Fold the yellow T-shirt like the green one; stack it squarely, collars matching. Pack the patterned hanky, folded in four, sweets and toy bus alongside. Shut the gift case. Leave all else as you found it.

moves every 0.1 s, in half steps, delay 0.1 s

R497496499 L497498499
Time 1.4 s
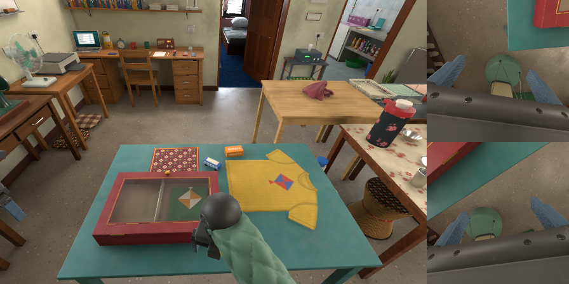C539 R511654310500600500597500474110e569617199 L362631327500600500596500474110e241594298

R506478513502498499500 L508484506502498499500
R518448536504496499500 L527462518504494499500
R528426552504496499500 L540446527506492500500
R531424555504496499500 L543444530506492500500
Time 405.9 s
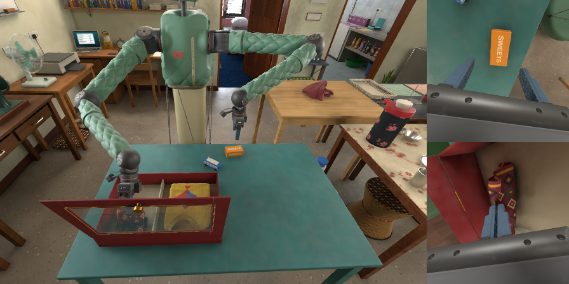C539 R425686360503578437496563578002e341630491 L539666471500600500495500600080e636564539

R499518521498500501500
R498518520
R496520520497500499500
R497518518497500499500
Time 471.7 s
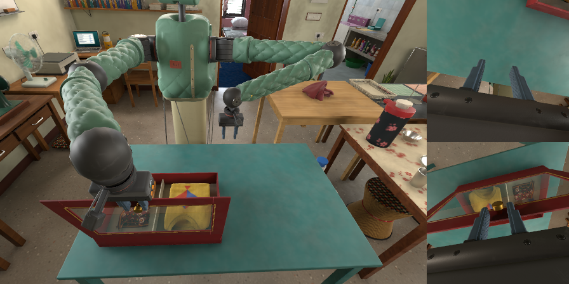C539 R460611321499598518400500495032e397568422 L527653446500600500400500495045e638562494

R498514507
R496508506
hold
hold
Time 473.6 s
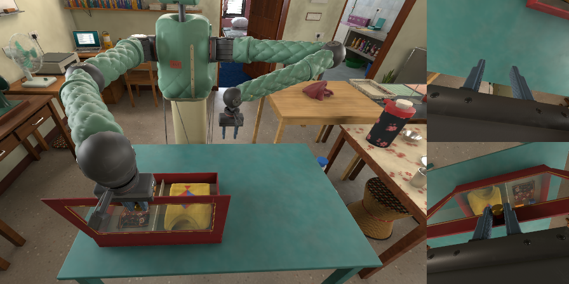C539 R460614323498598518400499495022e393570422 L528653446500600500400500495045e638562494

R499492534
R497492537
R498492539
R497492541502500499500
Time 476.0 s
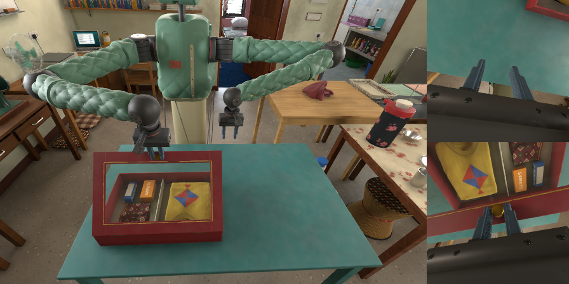C539 R457630384499599514400500495022e343583435 L528652446500600500400500495045e639562495

R495544548498500501500
R495544544497500499500
R495546542497500499500
R495546537496500499500
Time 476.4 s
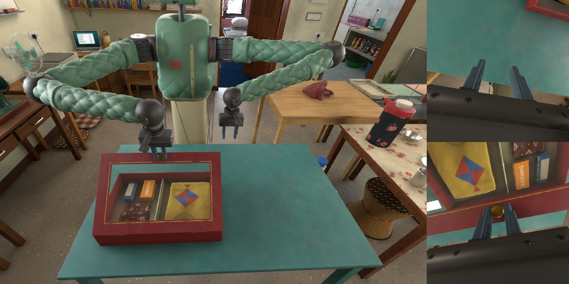C539 R456638393499599511400500495022e340587437 L528652446500600500400500495045e639562495

R497546535
R496548533496500501500
R497548528
R496548527498500501500
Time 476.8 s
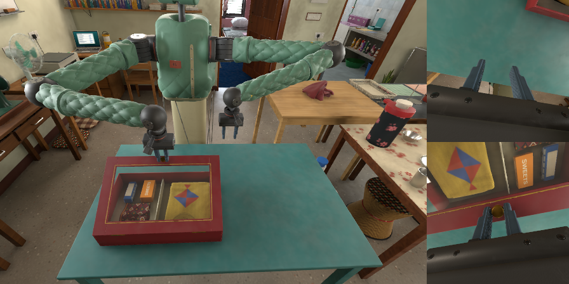C539 R456648400500600508400500495022e337592439 L527653446500600500400500495045e639562494

R497546522496500499500
R496544520e501524504
R497542518498500501500e503520501
R497542516498500501500e504522501
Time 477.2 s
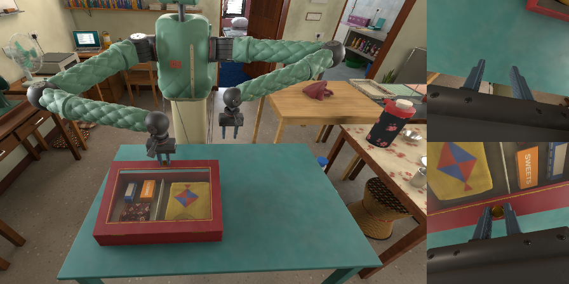C539 R456660405500600505400500495022e335598441 L528652446500600500400500495045e639562494

R498538513498500501500e504524501
R497534511496500499500e505524503
R497532509e506518500
R498530507e506520500
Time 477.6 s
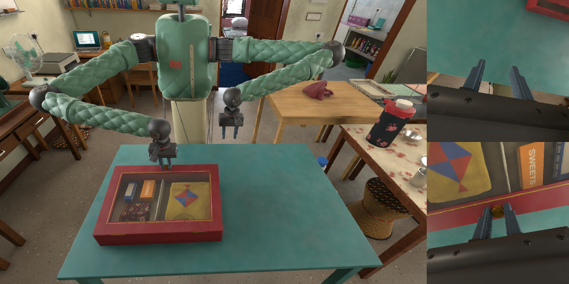C539 R456667407500600503400500495022e335601441 L528652446500600500400500495045e639562495

R498526507498500501500e508520499
R497522505e506516500
R497522505e506516500
R497518505500500500500e508512498
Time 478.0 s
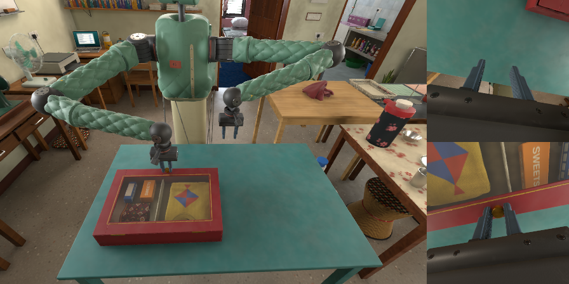C539 R456674408500600501400500495022e335603442 L528652446500600500400500495045e639562494

R497510503
hold
hold
hold
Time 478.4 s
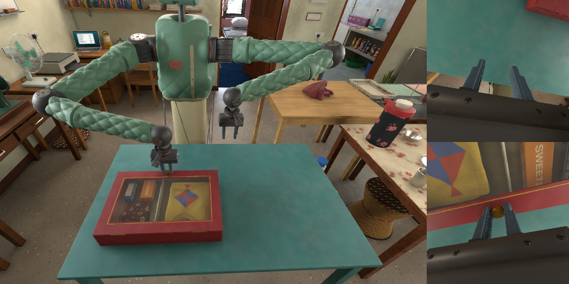C539 R456676408500600501400500495022e335605442 L528652446500600500400500495045e639562495

R499500503
R499502503
R499504503
R499502503
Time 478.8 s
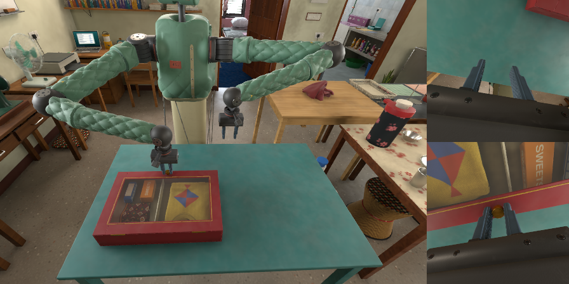C539 R456677408500600501400500495022e335605442 L528653446500600500400500495045e639562495

R499502503
R499502503
hold
hold
R499502503498500501518
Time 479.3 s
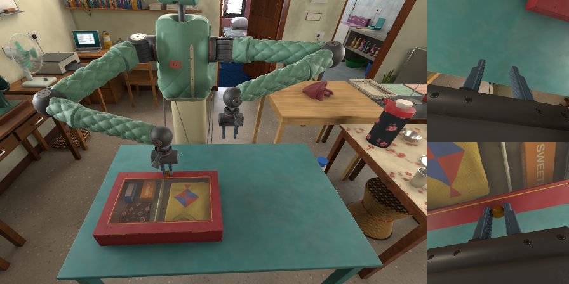C539 R456678408500600501400500495022e335605442 L528652446500600500400500495045e639562495

hold
hold
hold
R498498501
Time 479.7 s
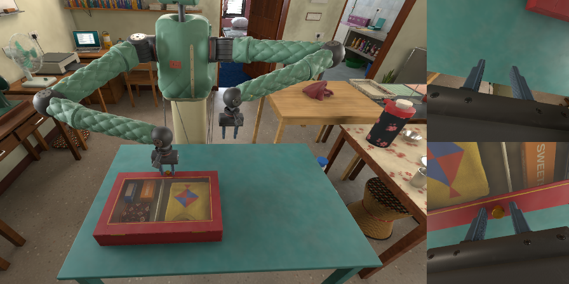C539 R456679408499600500400499495040e335606442 L528653446500600500400500495045e639562495

hold
hold
hold
R497478503499500498508
R496460506499500498515
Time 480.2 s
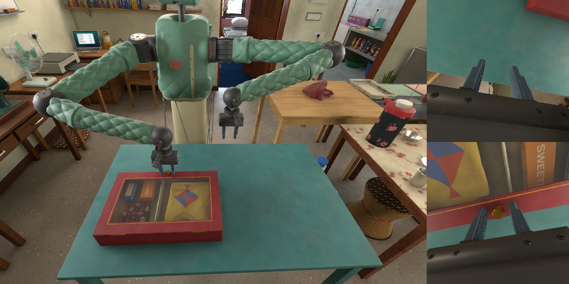C539 R456677408500600500400500495040e335605442 L528653446500600500400500495045e639562495

R496450506
R494452508500500500523
R488456521497500499500
R478456537494500500508
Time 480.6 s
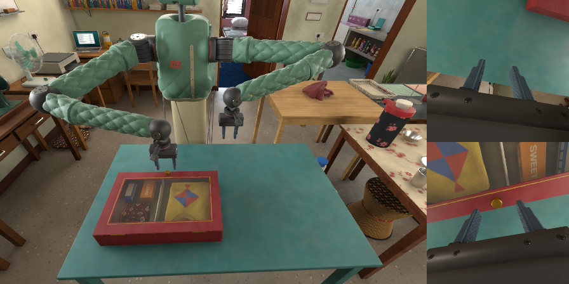C539 R455669409500600499400500495064e334602442 L528653446500600500400500495045e639562495

R473458547491500499500
R474456549491500499508
R475458546492500501500
R474460549492500501508
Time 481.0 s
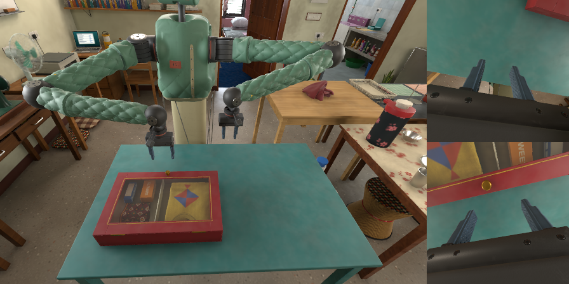C539 R450661418501600493400501495080e327598446 L527652446500600500400500495045e639562495

R469470561491500499500
R465480573489500499507
R462486578490500501500
R461486580490500501508
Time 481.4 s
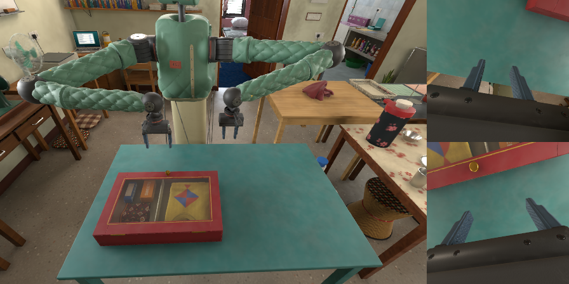C539 R444655431501599486400501495095e319595451 L528653446500600500400500495045e639562495

R462486578491500499500e461492534
R463486579491500499507
R462486578489500499500
R474492557
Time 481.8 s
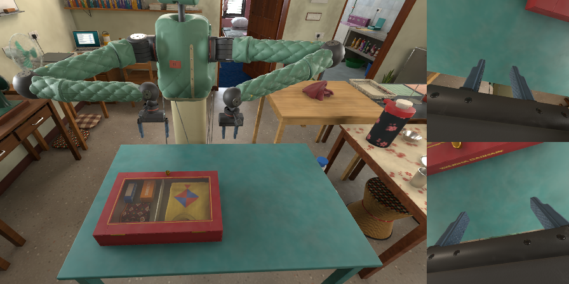C539 R436653447502598479400501495110e310593458 L527652446500600500400500495045e639562495

R488496527498500501500
hold
hold
hold
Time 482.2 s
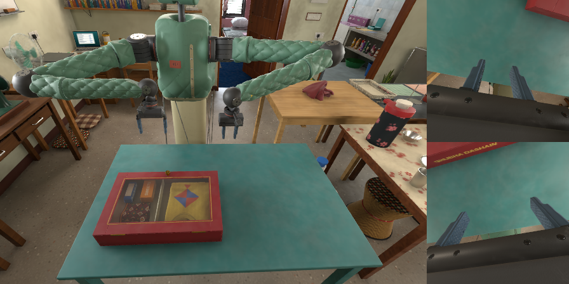C539 R433652452502597477400501495110e307594462 L527653446500600500400500495045e639562494

hold
hold
hold
hold
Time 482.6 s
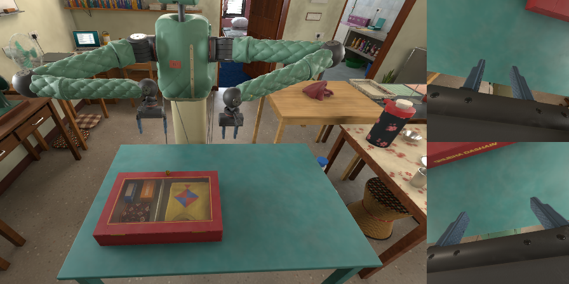C539 R433652452502597477400500495110e307594462 L527652446500600500400500495045e639562494

hold
hold
hold
hold
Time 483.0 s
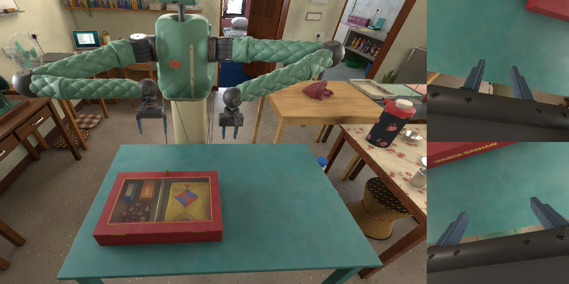C539 R433652452502597477400500495110e307594462 L527653446500600500400500495045e639562494

hold
hold
hold
hold
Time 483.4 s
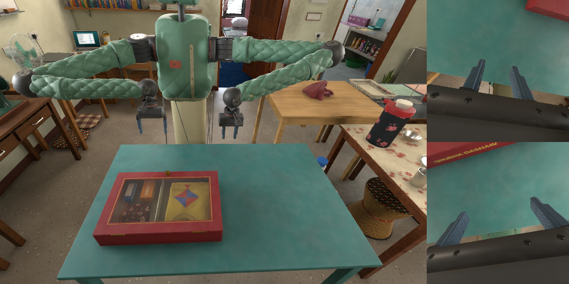C539 R433652452502597477400500495110e307594462 L527653446500600500400500495045e639562494

done
